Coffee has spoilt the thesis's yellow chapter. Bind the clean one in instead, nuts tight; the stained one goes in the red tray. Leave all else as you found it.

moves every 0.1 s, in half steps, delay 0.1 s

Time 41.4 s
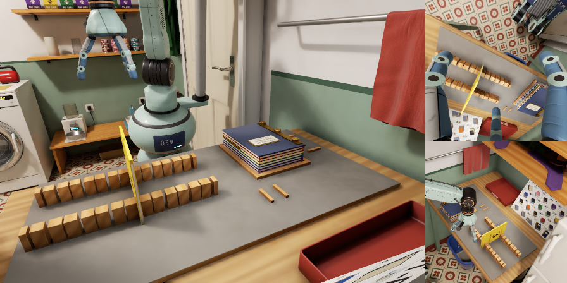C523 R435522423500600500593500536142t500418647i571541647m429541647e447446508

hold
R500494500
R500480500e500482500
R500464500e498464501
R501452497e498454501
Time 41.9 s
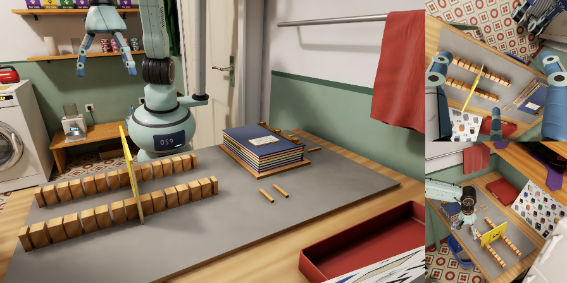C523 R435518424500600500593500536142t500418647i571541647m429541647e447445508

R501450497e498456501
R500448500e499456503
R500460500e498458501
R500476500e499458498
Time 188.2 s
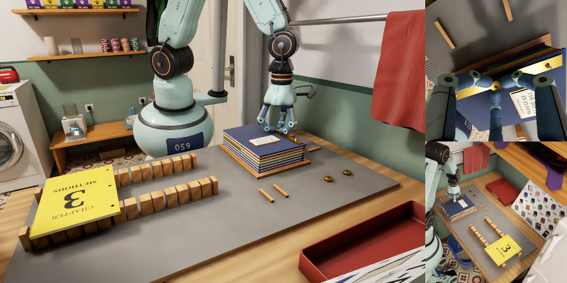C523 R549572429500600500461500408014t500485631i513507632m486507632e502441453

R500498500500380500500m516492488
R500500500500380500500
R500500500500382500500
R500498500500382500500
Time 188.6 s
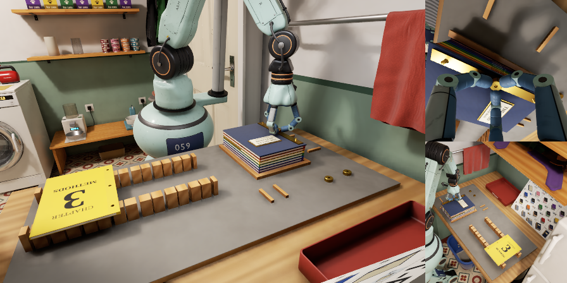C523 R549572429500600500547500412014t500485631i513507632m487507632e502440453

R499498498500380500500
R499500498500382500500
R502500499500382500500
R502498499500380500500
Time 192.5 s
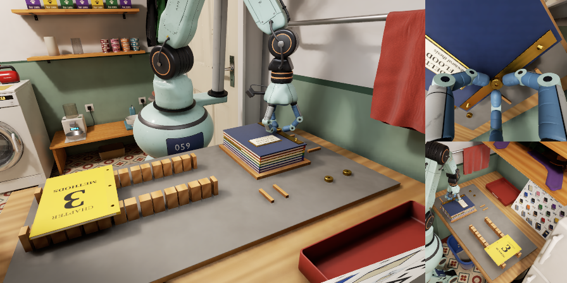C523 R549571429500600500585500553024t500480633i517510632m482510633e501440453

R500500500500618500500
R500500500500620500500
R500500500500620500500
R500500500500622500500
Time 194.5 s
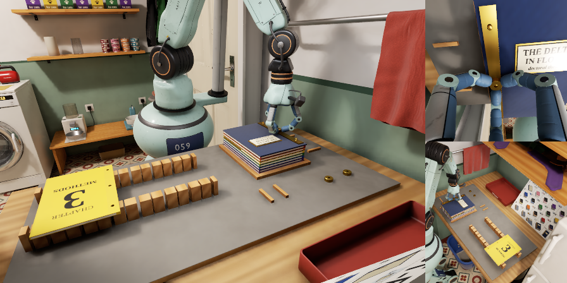C523 R549572429500600500402500519017t500483633i514508633m485509633e502440453

Rt500502498i497499498m504498497
Rt500506496i493496494m509495494
Rt500508496i492495493m510494493
R500500500500474500500
R500500500500426500500t500506497i493496495
R500500500500392500500
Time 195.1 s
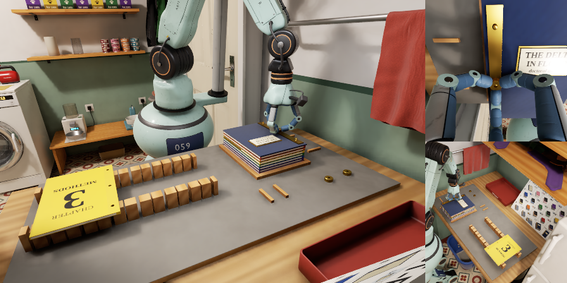C523 R549572429500600500400500504014t500485632i512507631m486508632e502440453

R500500500500382500500i491495494m510495493
R500500500500382500500t500508495i490494493m512494492
R500500500500382500500i489494493m513494492
R500500500500382500500
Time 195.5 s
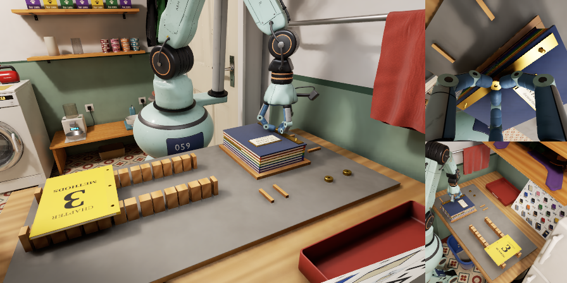C523 R549572429500600500433500425014t500485632i512507631m486507632e502440453

R499500498500382500500
R499500498500382500500i489494492
R499500498500380500500
R497500499500382500500
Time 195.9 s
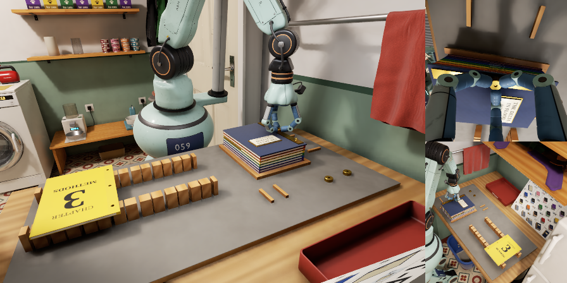C523 R549572429500600500516500401014t500485632i513507632m487507632e502440453

R497500499500382500500
R499502498500384500500
R499502498500382500500
R499500498500380500500
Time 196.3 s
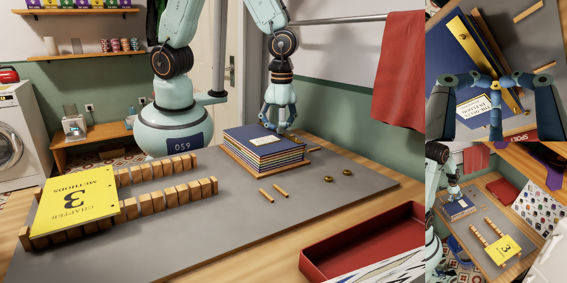C523 R549571429500600500587500450014t500485632i513507632m487508632e502440453

R499502498500380500500
R499502498500380500500
R499502498500382500500
R499502498500380500500
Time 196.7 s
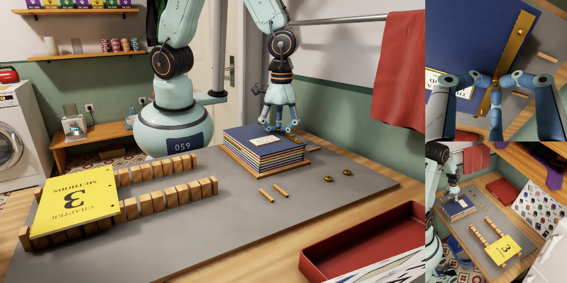C523 R549571429500600500593500536014t500485632i513507632m487508632e501440453

R499502498498380501500
R499502498498382501500
R499502498500382500500
R499502498500380500500
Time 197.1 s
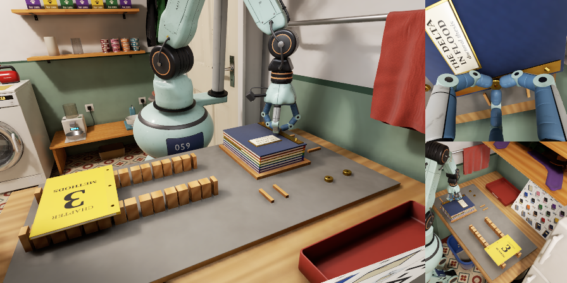C523 R549571429500600500530500596014t500485632i513507632m487508632e501440453

R499502498500382500500
R499502498500382500500
R499502498500382500500
R499502498500408500500
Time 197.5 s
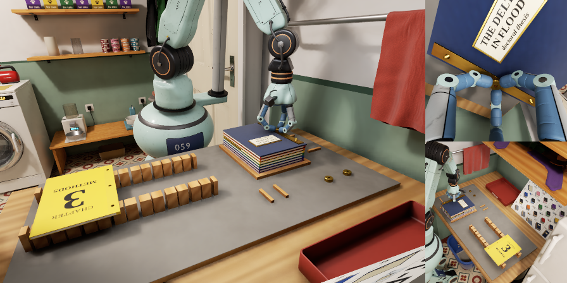C523 R549571429500600500444500583014t500485632i513507632m487508632e501440453

R499502498500456500500
hold
hold
R500500500500500500500
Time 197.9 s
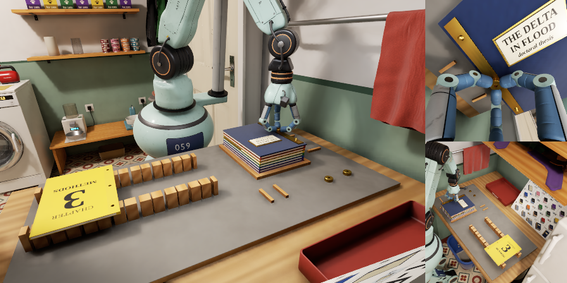C523 R549571429500600500421500562014t500485632i513507632m487508632e501440453

hold
Rt500508494m513495491
hold
Rt500507495i490495493m511495492
Rt500503498i496498497m505498497
Rt500499500i501500500m499500500
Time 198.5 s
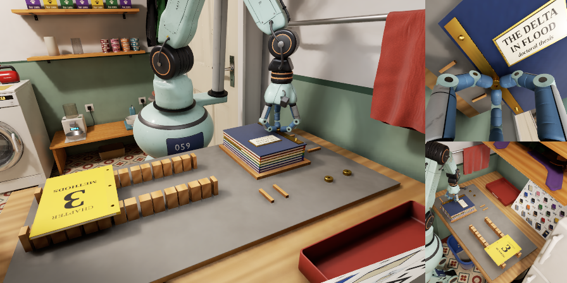C523 R549571429500600500421500562014t500485632i513507632m487508632e501440453

R499502498500534500500t500497500i502501500m498501500
R499502498500580500500t500496500i504502500m497502500
R500500500500606500500i503502500
R502500499500610500500
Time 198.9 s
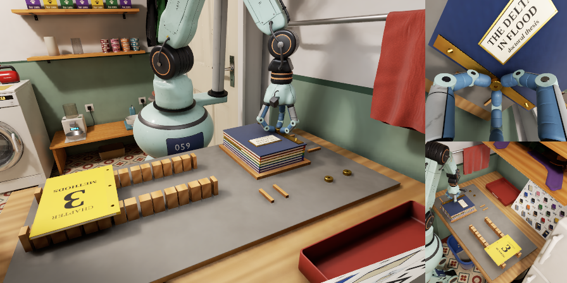C523 R549572429500600500451500587021t500482632i515509632m484510633e501440453

R500500500500610500500m499500500
R500500500500612500500m499500500
R500500500500612500500t500499501
R500500500500612500500i501501501m499500500
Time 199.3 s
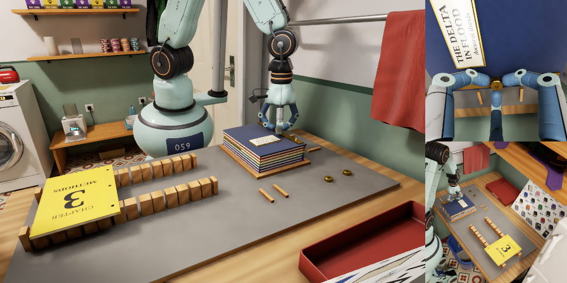C523 R549571429500600500532500595023t500480632i517510632m483510633e501440453

R500500500500612500500
R500500500500612500500
R500500500500610500500
R500500500500610500500
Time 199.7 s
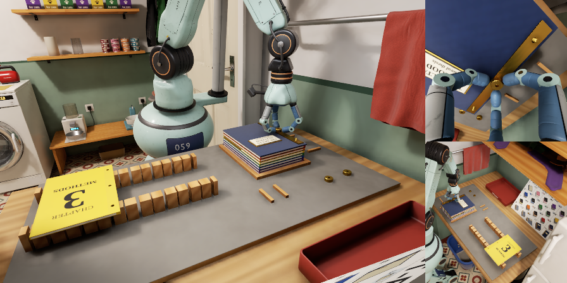C523 R549571429500600499592500540025t500480633i518510633m482510633e501440453

R500500500502612499500
R500500500502614499500
R500500500500612500500
R500502500500608500500t500504500i497498500m503498500
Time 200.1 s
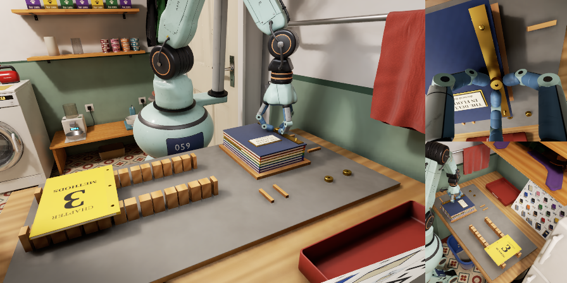C523 R549571429500600500591500458025t500480633i518510633m482510633e501440453

R500502500500574500500t500505500i496497500m504498500
R500500500500528500500t500505500i495497500m504498500
Rt500499500i495497500m505498500
Ri500500499m504497500
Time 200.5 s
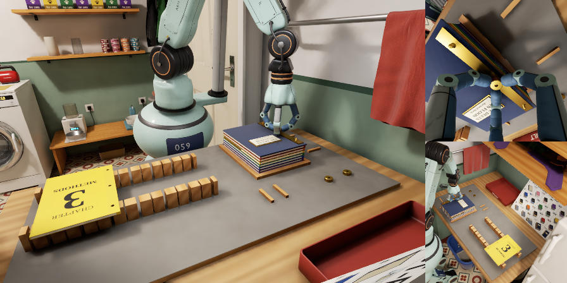C523 R549572429500600500564500423018t500483633i515509634m486508633e502440453

Rt500501499i497499498m501499499
Rt500505497i493496495m505497496
Rt500508496i490494493m508496493
R500500500500498500500
R500500500500464500500i491495494
R500500500500420500500m507496495
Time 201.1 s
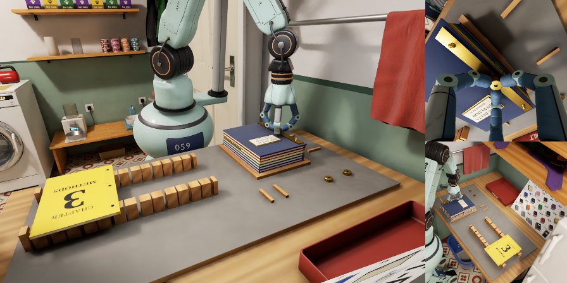C523 R549572429500600500565500424015t500484632i514508633m488507632e502440453

R500500500500394500500i491494494
R500500500500388500500t500506496i490493493m509495494
R500498500500390500500t500507496i489493492m510495494
R500498500500388500500t500508495m511495493
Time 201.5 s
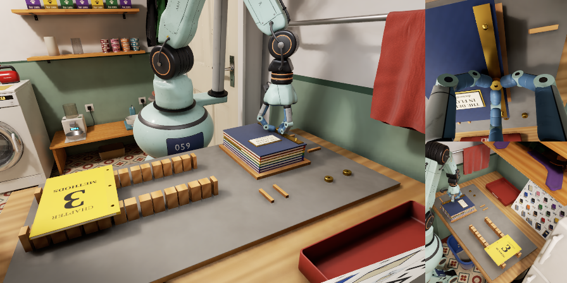C523 R549572429500600500599500483015t500484632i513508632m487507632e502440453

R499500498500388500500i489492492
R499500498500390500500
R500500500500388500500
R500500500500388500500
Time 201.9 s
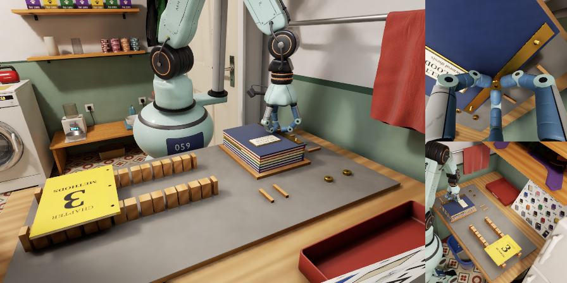C523 R549572429500600500578500562014t500485632i513508632m487507632e502440453

R500500500500392500500
R499500498500392500500
R499500498499388498500
R499500498499388498500
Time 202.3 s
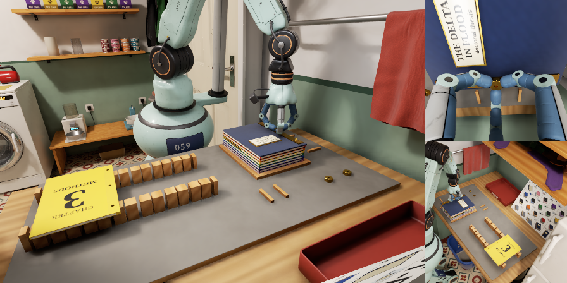C523 R549572429500600500507500600014t500485632i513509632m487507632e502440453

R499500498500390500500
R499500498498394501500
R499500498500426500500
R499500498500470500500
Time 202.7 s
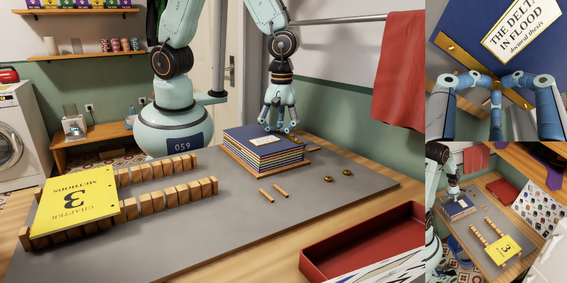C523 R549572429500600500431500573014t500485632i513509632m487507632e502440453

hold
hold
R499498498
R499494498
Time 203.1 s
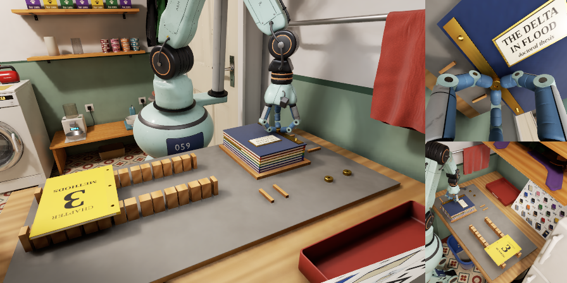C523 R549572429500600500422500562014t500485632i513508632m487507632e502440453

R499490498
R499490498
R500490500
hold
